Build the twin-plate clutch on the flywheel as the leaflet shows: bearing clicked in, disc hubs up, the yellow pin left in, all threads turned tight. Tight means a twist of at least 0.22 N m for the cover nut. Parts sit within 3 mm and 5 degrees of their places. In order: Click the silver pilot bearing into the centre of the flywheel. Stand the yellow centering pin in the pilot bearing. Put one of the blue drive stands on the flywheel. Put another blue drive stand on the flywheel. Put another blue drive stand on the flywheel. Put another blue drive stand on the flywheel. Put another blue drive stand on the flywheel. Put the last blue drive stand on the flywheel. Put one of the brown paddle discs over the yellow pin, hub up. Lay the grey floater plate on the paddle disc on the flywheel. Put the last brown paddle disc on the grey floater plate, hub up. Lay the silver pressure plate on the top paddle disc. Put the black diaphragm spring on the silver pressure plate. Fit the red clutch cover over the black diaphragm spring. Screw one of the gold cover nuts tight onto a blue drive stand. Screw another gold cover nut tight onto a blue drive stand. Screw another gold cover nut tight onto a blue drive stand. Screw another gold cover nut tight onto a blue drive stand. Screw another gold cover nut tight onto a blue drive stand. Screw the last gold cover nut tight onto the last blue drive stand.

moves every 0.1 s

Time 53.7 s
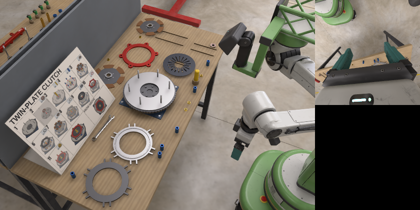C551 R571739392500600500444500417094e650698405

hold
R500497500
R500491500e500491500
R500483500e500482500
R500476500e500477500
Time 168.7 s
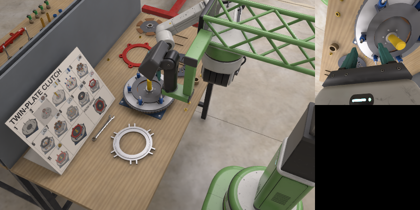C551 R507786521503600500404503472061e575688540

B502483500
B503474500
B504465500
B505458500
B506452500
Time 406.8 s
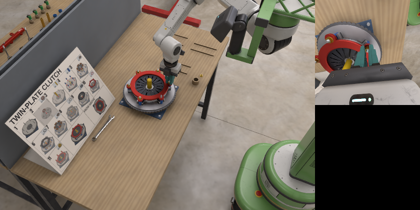C551 R512791517500600500588500452012e556684568

hold
hold
hold
hold
hold
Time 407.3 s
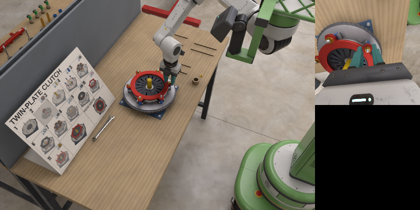C551 R512791517500600500588500452028e556684568

R501488500
R502478501500498500500
R509477506500489500500
R516485512500478500500
R523497517500470500500
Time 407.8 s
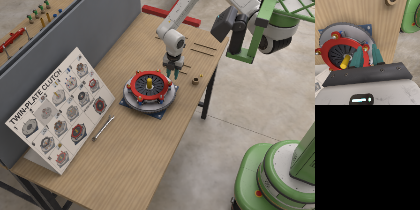C551 R517783521500600500596500472028e561678570

R526507519500466500500
R527512520500465500500
R527513520500465500500
R527513520500464500500
R528513520500464500500e529514515
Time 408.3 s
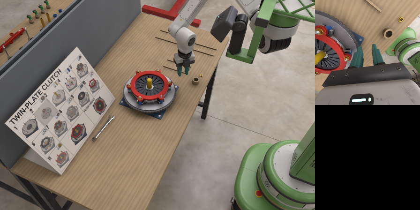C551 R531790531500600500594500535028e574679578

R528513520501464500500e532515516
R527513520500464500500e529508512
R526513519500465500500e524501508
R527513520500465500500e529506509
R527513520500464500500e534511510
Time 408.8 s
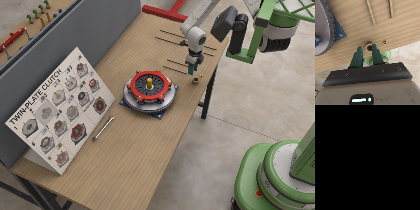C551 R545797542500600499554501584028e590684584

R527513520501464500500e529506507
R526512519501465500500e530507506
R525512518500467500500e531509505
R522512516500472500500e529511504
R516512512500477500500e525515503
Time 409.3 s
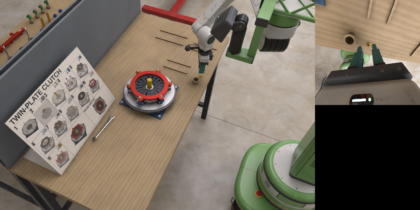C551 R558803551500600500499500600028e606689587

R509512506500484500500e515516502
R504511503500490500500e502512500
R501507500e497505500
R500503500e498502500
R500500500500500500500e500501500
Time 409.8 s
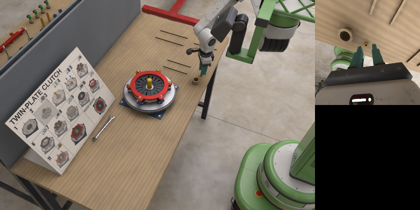C551 R559807552500600500487500599028e609693588

Re500500500
hold
R500501500500502500500
R499503499500507500500
R499505499500513500500
R499507498501517500500
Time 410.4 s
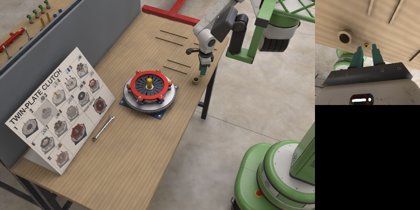C551 R559808552500600500496500600028e610695588

R499508498501518500500
R499508498500516500500
R499508499500511500500
R500508500
R500506499500501500472
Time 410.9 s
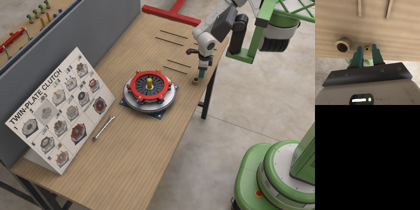C551 R559813551500600500519500598028e610701588

R500503500
hold
hold
hold
hold
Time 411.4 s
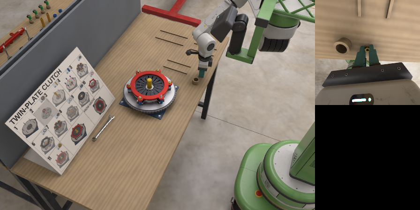C551 R558814551500600500519500598013e610702588

hold
hold
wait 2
R500491500500495500500
R500480499500489500500
R499467498500481500500
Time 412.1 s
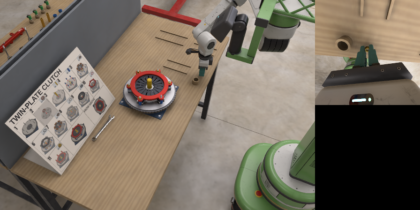C551 R558810551500600500512500599012e610698588

R497460497500475500500
R492461493500469500500
R488467488500465499500
R484477483500463499500
R481486480500462500500
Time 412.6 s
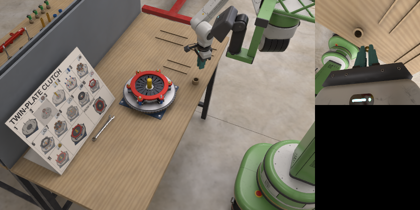C551 R554792546500600501457499590012e603681586

R479493478500462500500
R478495478500463500500
R478496478499463500500
R478496478499463500500
R478496478500463500500
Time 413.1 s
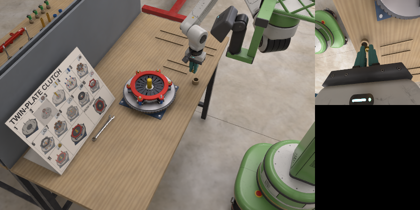C551 R542790535500600500409500542012e587680583

R478496478500463500500
R478496477500463500500
R478495478500463500500
R478495478500463501500
R479496478500463501500
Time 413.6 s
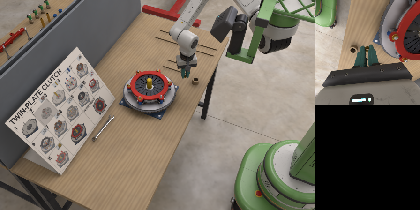C551 R531787523500600500403500476012e571680577

R478496477500463500500
R478495477500463500500
R478495478500463500500
R479496478500462500500
R478496478500462500500
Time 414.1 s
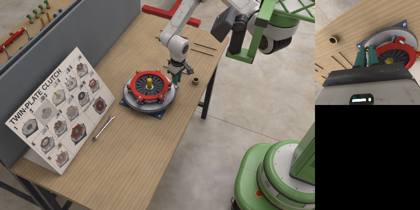C551 R519785511500600500439500420012e558682569

R478496478500463500500
R478495478500463500500
R478495478500463501500
R479496478500463501500
R480497479500464500500
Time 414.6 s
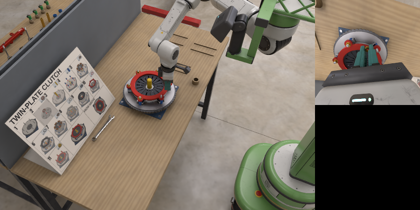C551 R508783500500600500503500400012e548686561

R482498482500468500500
R486501485500474500500
R492507492500482500500
R497510497500489501500
R500507500500495501500
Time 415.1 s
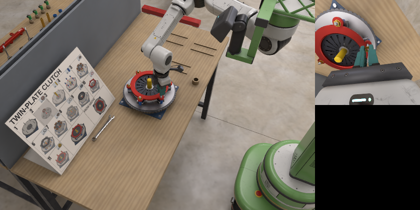C551 R501785494500600500543500410012e542690556

hold
hold
hold
R500501499500500499500
R499503499
R499504500
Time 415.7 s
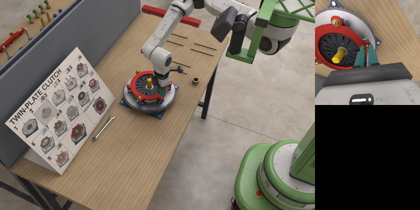C551 R501787494500600500544499410012e541691556

R500504501
R500505500
R500505500
R500504500
R500504500
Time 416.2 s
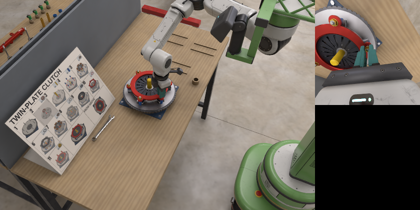C551 R501789494500600500544500410012e541692555

hold
hold
hold
R500499500500523500500
R500500500500546500500
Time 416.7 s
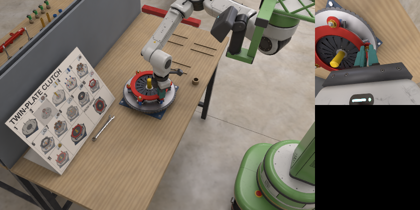C551 R501790494500600500533499406012e541693555

R500500500500557500500
R500500500500558500500
R500500500500558500500e499493498
R500500500500558500500
R500500500500558500500
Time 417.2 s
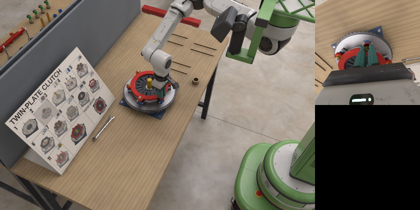C551 R501790494500600499436499423012e540691554

R500500500500558500500
R500500500500558500500
R500500500500558500500
R500500500500558500500
R500500500500558500500
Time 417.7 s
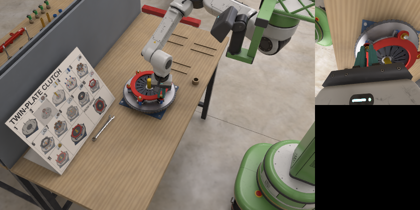C551 R501790494499600500402499518012e540689553

R501500500500558500500
R501500500500557500500
R501500500500557500500e498493496
R501500500500558500500
R501500500499558500500
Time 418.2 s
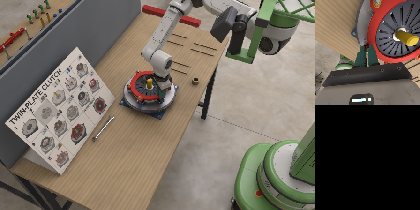C551 R501790494499600501466499594012e539686551

R501500500499558500500
R501500500500558499500
R501500500500558499500
R501500500500558500500e498491495
R501500500500558500500e499497498
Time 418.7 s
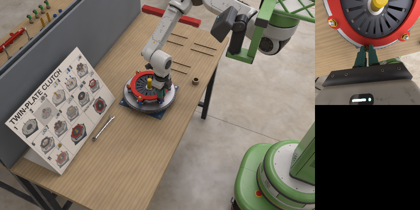C551 R501790494500600500564500577012e538683549

R501500500500558500500e500503501
R501500500500556500511
R501500500500546499500
R501500500500530499500
R501500500500495500500
